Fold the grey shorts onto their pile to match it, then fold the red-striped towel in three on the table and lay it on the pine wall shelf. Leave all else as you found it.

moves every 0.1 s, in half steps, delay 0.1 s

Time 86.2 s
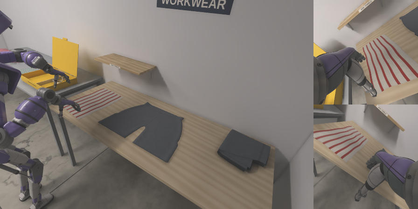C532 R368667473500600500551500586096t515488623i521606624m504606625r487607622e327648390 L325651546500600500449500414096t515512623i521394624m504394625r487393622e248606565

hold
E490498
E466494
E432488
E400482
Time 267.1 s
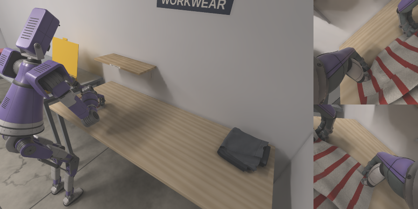C532 R387704561501600502545498589009t513532624i521556626m504555625r488556622e403672470 L348704590501600501431501427010t514471625i521446626m504445626r487444622e257639581

R498506495t502505500i500494500m500495500r500495500 L494508496t502493500i500507499m500506500r500505500
R496506495t501506500i500494499m500495500r500495500 L493508494t502491499m500507499r500506500
Rt501506500i500494498m500495500r500495500 Lt502489497i499506498m500503498r500506500
Rt501507499 Lt503478492i498513495m501506496
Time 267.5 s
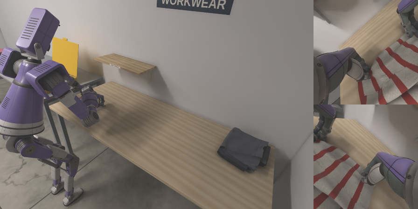C532 R387704560501600502545498589000t514536625i521552626m504550626r488550622e403672469 L348703589501600501431501427004t513468626i522449626m504449626r487450622e257639581

R499508498t502509497i499494498m500497498 Lt505467486i497519491m501509494
Rt503521492i498487495m500493496 Lt505466484i496521490m501511494
R499506498t505531486i498481492m501490494 Lt505466485
Rt505533484i498480490m501489494
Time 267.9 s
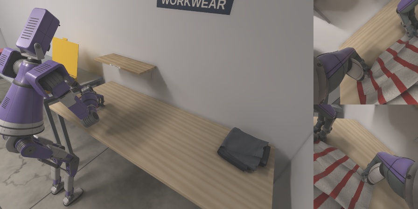C532 R387704560501600502545498589000t513538624i520549625m504549626r488547622e403672469 L348704589501600501431501427001t514465625i522451625m504449626r487453622e257640580

hold
R501506497
hold
Rt506530486i497484492
hold
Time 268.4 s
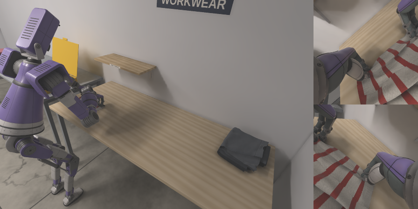C532 R387704560501600502545498589000t513541624i522546624m502549626r488547622e403672469 L348704589501600501431501427000t514465625i522450625m504448626r487453622e257640580

R502502499i497484492 L497504499
R503498497 L495500498
R503490497 L495492498500500500500
R503482497i497483491m503489494 L494482496502498499500m500512494
R502472495502502499500 L493472494503498497500
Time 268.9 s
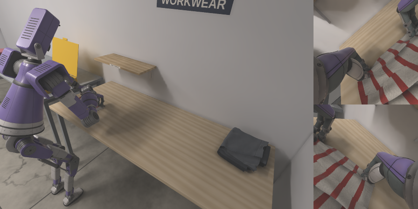C532 R387702560501600502545498589000t513542623i522547625m502549626r488547622e403672469 L347702588501600501432501427000t514465625i522450625m504448626r487453622e256639580

R499468492503500497500t506529486 L490468493505500496500t505467485
R496466491505500496500 L490466491505500496500t505466485m503509496
R495464489508500494500 L489466490506500493500
R494468485509500496500 L488468488508500492500
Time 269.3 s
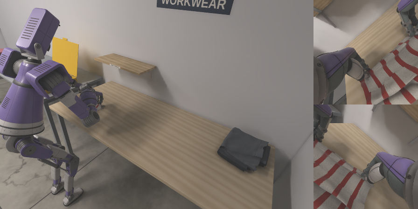C532 R386695558503600505545494589000t514543624i522548625m505550626r488547622e404672469 L346695586504600504432506427000t514463625i522450626m503451625r487453622e253637580

R491472484509500496500 L488472488508500494500
R493480488507500497500 L492480491507500495500m501511494
R494486492 L495486493
R498492495501500497500 L496492495502500499500
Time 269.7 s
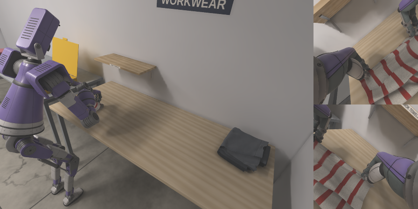C532 R385690556505599511545487588000t514543624i522548625m505550626r488547622e404672466 L344690584509599509433513427000t514463625i522450626m502451626r487453622e249636579

L497496499t505467484
hold
R500500500
hold
R500498500502500499500 L500498500502500499500
R500494500504500498500 L500492500
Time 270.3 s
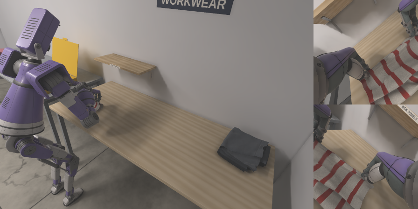C532 R384689555506599511545487588000t514543624i522548625m505550626r488547622e404672466 L343689584509599510433513427000t514463625i522450626m502451625r487453622e249636579

R498486501505500498500 L500484500503500497500
R498478501505500498500 L500478500506500493500e495488502
R498472501507500497500 L501472497506500493500e495488502
R498466501509500496500 L503466497508500494500e496490502
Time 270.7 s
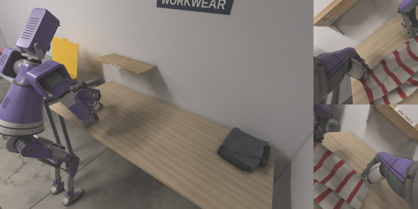C532 R384686556508599515545483588000t514543624i521548625m505550626r488547622e404672466 L344686584512599512433517428000t514463625i522450626m502451625r487453622e248635579

R501464502508500494500 L504466500508500494500
R502464505507500495500 L506464504506500493500
R504466509507500497500e512494517 L508466508506500493500
R508466514507500497500 L509464511507500495500
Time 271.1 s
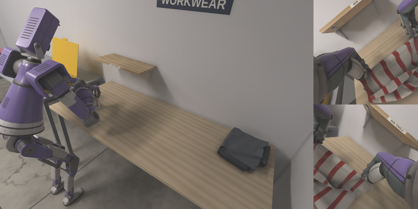C532 R384679556511597520545477586000t514543624i521548625m505550626r488547622e404671468 L345679584516597517434524428000t514463625i522450626m502451625r487453622e248633579

R512466517507500497500 L511466515507500495500
R513466519509498496500 L513466520506500493500
R513470519507498497500 L514472522506502493500
R515474520507500497500 L511474521505500496500
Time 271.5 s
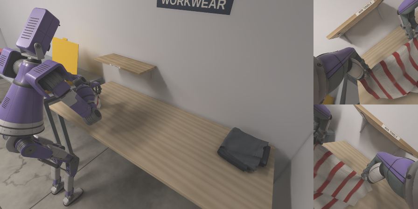C532 R386672560513596526544471585000t514543624i521548625m505550626r488547622e406670472 L347672587520596522435530430000t514463625i522449626m502451625r487453622e248631580

R512482517 L510482518503500497500
R509488511504500498500 L507486512503500497500
R506492508 L506492508
R503496503
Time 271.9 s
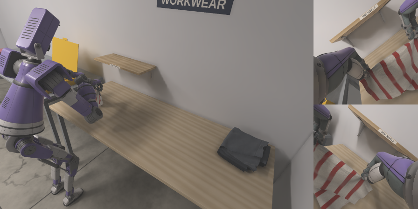C532 R389667563515594530543467584000t514543624i521548625m505550626r488547622e408668474 L349667591523594524436533431000t514463625i522449626m502451625r487453622e248630581

hold
L500500500
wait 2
R496502495 L500500500500502500500
R491504489498502501500 L502502499499504503500
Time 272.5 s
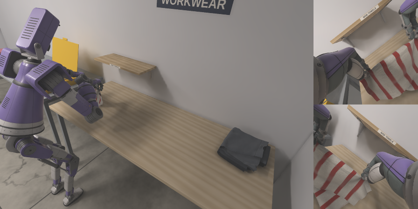C532 R389667564515594530543466584000t514543624i521548625m505550626r488547622e408668475 L350667591523594525436534431000t514463625i522449626m502451625r487453622e249630581

R486504484496502502500 L503502501499508503500
R483506481496502502500 L505504502498510501500
R480510480495502502500 L507508506497512503500
R480514480493502503500 L508512508495514504500
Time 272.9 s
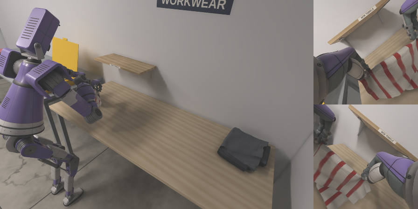C532 R387668561515595528544468584000t514543624i521548625m505550626r488547622e406669474 L350667592523595523432532434000t514463625i522449626m502451625r487453622e248629581

R484516483493502503500 L511514510495516504500
R486518489493502503500 L511516510497516503500
R490518493493502503500 L514516511497516503500e505488507
R496518495493502503500 L512518512495516504500
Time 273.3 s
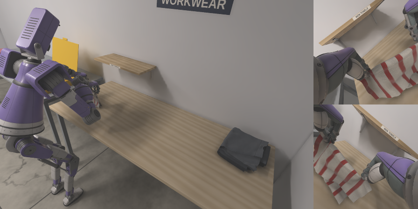C532 R383671557513596523546474585000t514543624i521548625m505550626r488547622e404671474 L352670593522596518425529441000t514463625i522449626m502451625r487453622e248628582

R500520500493504505500 L514518516497514503500
R505524507495506504500e500500500 L517520519497510503500
R513526514496506502500 L519524522498506505500
R519526522496506502500 L520528526496506506500
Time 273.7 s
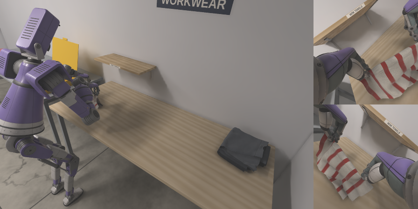C532 R383675557511598519549479584000t514543624i521548625m505550626r488547622e403672474 L355674596521597513418525448000t514463625i522449626m502451625r487453622e250627583

R519526524496508502500 L519530524497506503500
R519526524496508502500 L519530524497506503500
R519528524497510503500 L517530523498504505500
R519528522495510504500 L516530521498502505500
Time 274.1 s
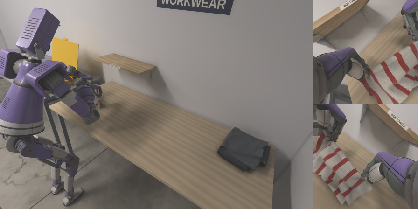C532 R387681562510598515554482582000t514543624i521548625m505550626r488547622e402672475 L359681601518598510415521451000t514463625i522449626m502451625r487453622e255628585

R517526519495510504500 L514528518498502505500
R514520516496508502500 L510524513497502503500
R510516513498506501500 L507516510499500503500
R507512510498504501500 L504512505499500503500
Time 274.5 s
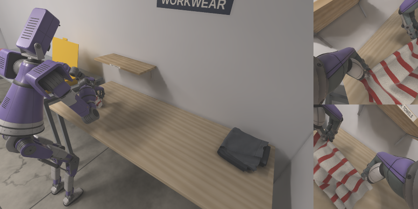C532 R390686566509599511560486579000t514543624i521549625m505550626r488547622e400673478 L362686605515599508414517452000t515463625i522449626m502451625r487453622e260629586

L503508503
hold
L500500500
hold
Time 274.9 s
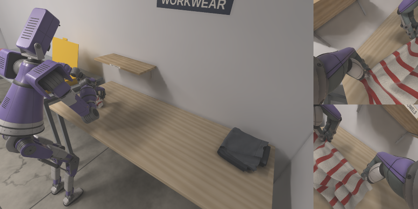C532 R391688567509599510561487578000t514543624i521549625m505550626r488547622e400673479 L363688606513599508414515452000t515463625i522449626m502451625r487453622e261630586

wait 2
R503502503 L503504503
R508504508498502501500 L505508507499502503500
R512508512499504503500 L508512509
R513510514499504503500 L513514514497500503500
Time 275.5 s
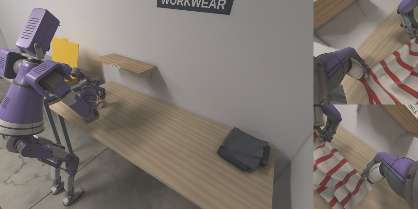C532 R392688567509599510561487578000t514543624i521549625m505550626r488547622e400673479 L363689606513599507414515452000t515463625i522449626m502451625r487453622e262630586

R514516516497506503500 L514518516498500505500
R517520519497506503500 L517522519498502505500
R516524517497506503500 L517526519496502506500
R513524514496508502500 L518526516496502506500
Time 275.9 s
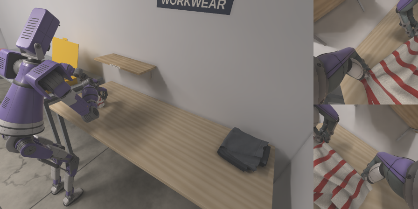C532 R395692571506599508565490576000t514543624i521549625m505550626r488547622e399672481 L366693610510599506413511452000t515463625i522449626m502451625r487453622e267631587

R510526513495508504500 L515526515498502505500e533498505
R509528511495506504500 L513526514498502505500
R508528508495506504500e498498505 L512524512498502505500
R504526505e499498503 L510520509498502505500
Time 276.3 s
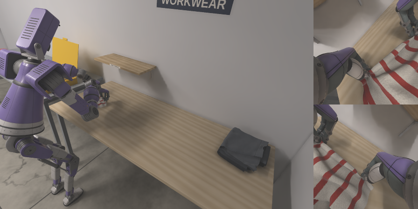C532 R397697573504600504569494573000t514543624i521549625m505550626r488547622e398673484 L369698613506600503412506453000t515463625i522449626m502452625r487453622e274631588

R502520504499504503500 L507514506
R501516502 L504512505
R500508500498502501500
hold
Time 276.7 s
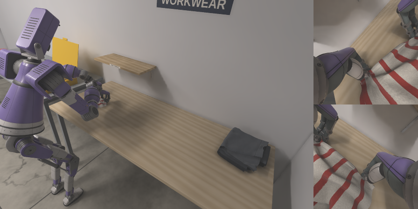C532 R398701574502600503571496571000t514543624i521549625m505550626r488547622e397672484 L371702614503600502411504454000t515463625i522449626m502452625r487453622e278632588

L500500500
R502500499
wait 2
R501500502t504524489i498484493m499491495r499502500 L503500501498500501500t504472487i497517492m503506496r500497500
R503500503t502506497i500501500m499503498r500507500 L505502502t502491496i499500499m501493500r499486502
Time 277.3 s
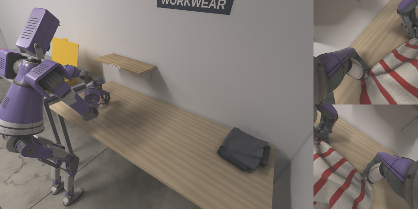C532 R398702574502600502571497570000t514543624i521549625m505550626r488547622e397672484 L371702614503600502411504454000t515463625i522449626m502452625r487453622e278632588

Rt501487500i500518501m499513499r499519502 L506502504t501514500i500478502m501476501r499470502
R503500503t502479501i501520501m501516500r500520500 L505502502t500525500i499473499m501472500r499472500
Rt502477501i501520499m501513499r501514500 L505500502t500529500i499474497m501477499r501482498
R502500504t500487501i500511499m500511500r501508499 L505500502t500515500i499488498m501489499r501492498
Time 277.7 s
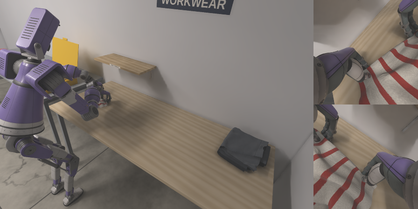C532 R398702575502600502571497570012t515534624i521561626m504561625r487563623e397672485 L372702615503600501411503454026t515472624i522432627m503431626r486428624e279632588

Rt500496500r500505499 L506500504t500504500
R503500503 L505500502i500501501
R503500503r500502500 L505500502
R503500503 L505500502t500499500
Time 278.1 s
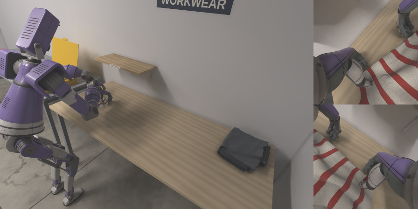C532 R399702575502600502571497570035t515521624i521572625m504571625r488571621e397672485 L373702615503600501411503454052t515487624i521420625m504420625r487420622e281632588

R502500504 L506500504
R502500504 L505500502
L505502502
R503500503 L505502502
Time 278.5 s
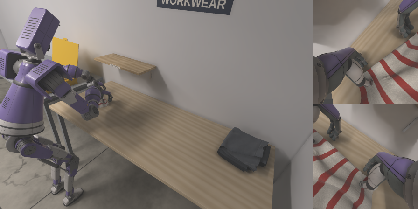C532 R399702576502600502571497570035t515522624i521572625m504572625r488572622e397672486 L374702616503600501411503454051t515486624i521421626m504420625r487420622e282632588

L505502502
R503500503 L503500503
L503500503
R502500504 L505500502
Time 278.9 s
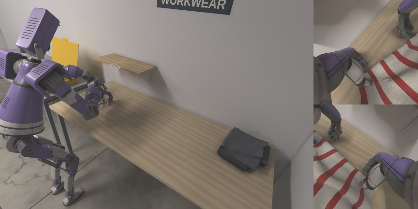C532 R400702576502600502571497570035t515522624i521572625m504572625r488572622e397672486 L375703616503600501411503454051t515486624i521421626m504420625r487420622e283632588

R501502502
L503500501
hold
hold
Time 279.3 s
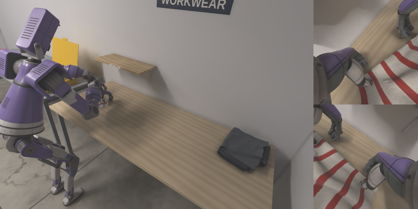C532 R400702577502600502571497570035t515522624i521572625m504572625r488572622e397672486 L376703617503600501411503454051t515486624i521421626m504420625r487420622e284632587

R500492500t500497500i500503500m500503500r500503500 L500494500502500499500t500503500i500497500m500497500r500497500
R499484498502498499500t500492500i500508500m500509500r500509500 L497486499t500508500i500491500m500492500r500491500
R499476498503498497500t500486500i500513500m500514500r500513500 L497476497503498497500t500510500i500489500m500490500r500489500
R496472495505498496500t500484500i500515500m500515500r500514500 L494470496502498495500t500508500r500492500
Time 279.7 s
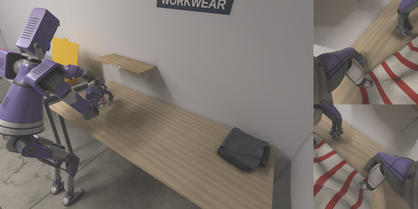C532 R400700577503600503570496571045t515517624i521577626m504577625r488578622e398671486 L376701617504600502411504454061t515491624i521415626m504415625r487415622e283632588

R493468494507498495500r500511500 L491468495504498494500
R492468491506498493500r500506500 L488468492503498492500
R485474487506496493500t500498500 L483476490505498491500
R480480485508496492500 L476484491505498491500
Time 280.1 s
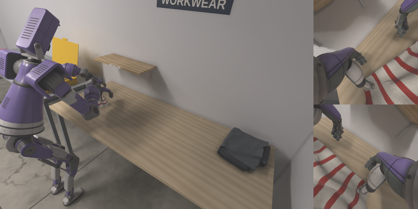C532 R399693575507599507569490572071t515503624i521590626m504590625r488591622e398671485 L374694615509599505413510453072t515497624i521410626m504410625r487409622e278630588

R472486482509496492500 L467488488504498489500
R467488480509494492500e499506478 L459488487506498489500
R461490476509494492500e497508479 L453492483506498489500
R460492474508496492500e492510477 L453492483506498489500
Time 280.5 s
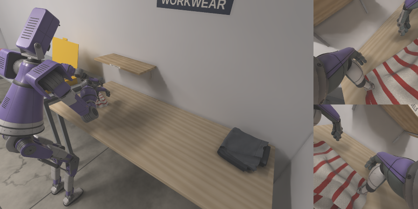C532 R393690571513598514565481573072t515503624i521590626m504590625r488591622e398673481 L367691613516598510414519452072t515497624i521409626m504410625r487409622e267631587

R463496475508496494500e490510476 L455496483505498491500
R467498475510496493500e493508475 L460498483505498491500
R471506473508496492500 L465508480504498489500
R476512476508496492500 L470514481505496491500
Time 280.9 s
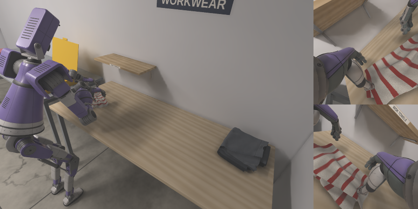C532 R386689566517596521562473574072t515503624i521590626m504590625r488591622e397675476 L358690610523596514417527451072t515497624i521409626m504410625r487409622e255633583

R480518480507498495500 L475520483504498494500
R486522482505498496500 L482522484504498494500
R490518487503498497500 L488520488
R493514490 L492516491501498497500
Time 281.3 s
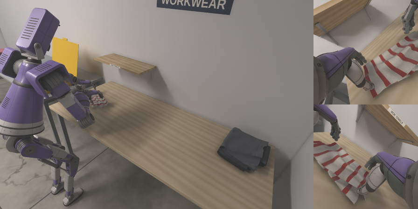C532 R382693562521594525559467574072t515503624i521590626m504590625r488591622e395676470 L354694606528595517419533451072t515497624i521409626m504410625r487409622e248637578

R496506495502500499500 L496508495501500497500
hold
hold
hold
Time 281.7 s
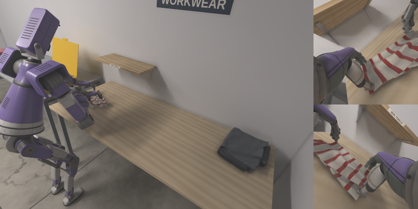C532 R381694561521594526559466573072t515503624i521590626m504590625r488591622e395677468 L353696605529594517420534451072t515497624i521409626m504410625r487409622e247639577

R500504500 L499502503
R500508500 L499506503
R498512501 L497510503
R498516501 L498514505
R496520502 L498516505
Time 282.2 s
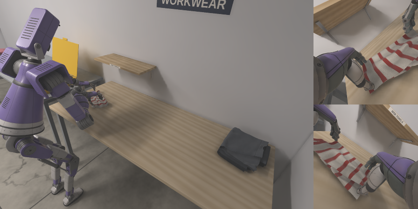C532 R381696561521594526559466573072t515503624i521590626m504590625r488591622e394677467 L352697606529594517420534451072t515497624i521409626m504410625r487409622e247639576

R496520502 L498518505
R498516501 L498516505
R498512501 L498512505
R500508500 L499510503
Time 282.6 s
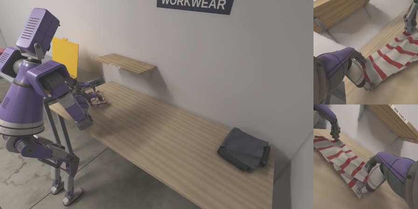C532 R380699562521594526559466573072t515503624i521590626m504590625r488591622e393677467 L352700607529594517420534451072t515497624i521409626m504410625r487409622e247641576

R500506500 L499508503
R501504502 L498506501
L498504501
Lt499501500
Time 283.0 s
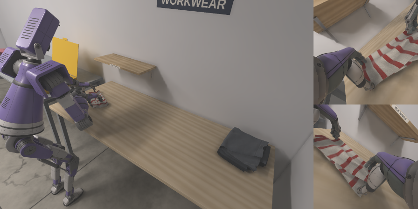C532 R380700562521594526559466573072t515503624i521590626m504590625r488591622e393678466 L352700607529594517420533451071t516496624i521409626m504410625r487409622e247640576

hold
Lt499502500
R500502500
hold
Lt498502500
hold
R503502501 L499504503
R504502498 L497502503
R505502498 L499504507t498503499
R509502496 L498504510
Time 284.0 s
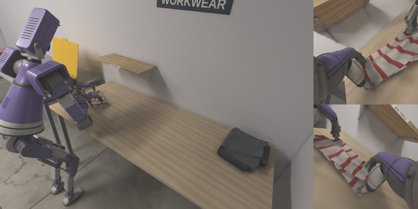C532 R380700561521594526559466573072t515503624i521590626m504590625r488591622e393678466 L352700607529594517420534451072t515496625i521409626m504410625r487409622e247640576

R511502495 L498502510
R513502494 L497502512
R512502493 L498502514t499501500
R514502492t499499500 L496502517t499500500
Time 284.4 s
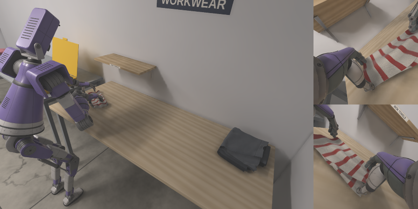C532 R382700560521594526559466573071t516504624i521590626m504590625r488591622e395677465 L351700609529594517420534451074t515498624i521409626m504410625r487409622e247640576

R514500492 L498502516
R515502494t498499500 L498502514
R513502494t498499500 L498502514t499499500
R511500495 L497500512
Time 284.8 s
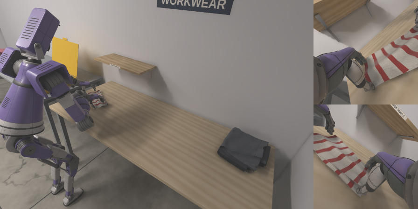C532 R385700559521594526559466573072t516503624i521590626m504590625r488591622e396676462 L351700612529594517420534451073t515498624i521409626m504410625r487409622e248639577

R509502496 L498500510
R507502497 L499502507t500500501
L500502504
hold
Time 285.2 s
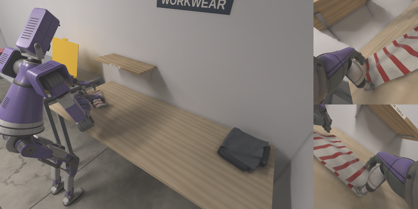C532 R387700558521594526559466573072t515503624i521590626m504590625r488591622e398675461 L350700614529594517420534451073t515497624i521409626m504410625r487409622e248638577

L501502502
Lt500499500
hold
R499498498t500502500i500499500m500499500r500496500 L500498500t500504500i500496500m500496500r500496500
R498492496t500507500i499497500m500498500r500494500 L498490501500500500500t500505499
R493486494500500500500t500502500i500499500m500499500r500497500 L498482501499500503500t500506499
